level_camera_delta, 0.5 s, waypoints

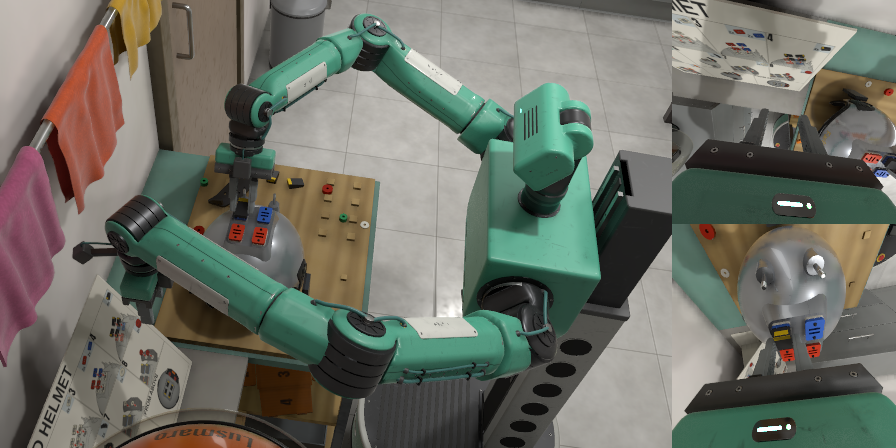R -85 1076 963, -3 92 -38, 99 -1 -11, 25. L -215 1038 689, 0 100 0, 11 0 99, 45. Base. Camera 1350, 7 75 65, 100 -10 0

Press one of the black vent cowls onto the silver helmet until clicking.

R500520500500500500490 L500500500 B500500500
